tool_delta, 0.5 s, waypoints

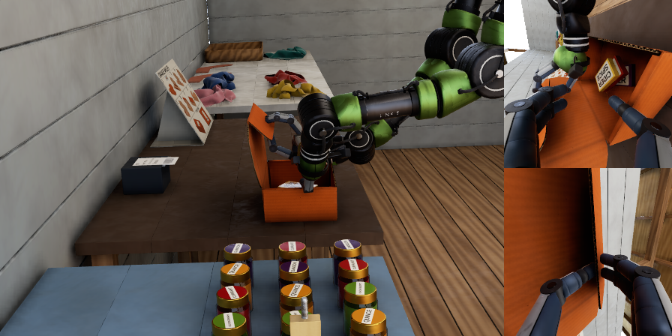R 18 362 1632, -87 -50 5, 50 -87 -3, 1, tips 0 7 140, 12 25 146, -12 25 146. L 94 417 1490, -11 36 93, 4 93 -35, 60, tips 0 39 146, 12 -38 146, -12 -38 147. Base. Camera 1326, -1 27 96, 100 5 0

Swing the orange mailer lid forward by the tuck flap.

R499527495520499499508t500495500i500505500m500505500 L501506503502500500517t500517498i500500500m500500500 B500500500
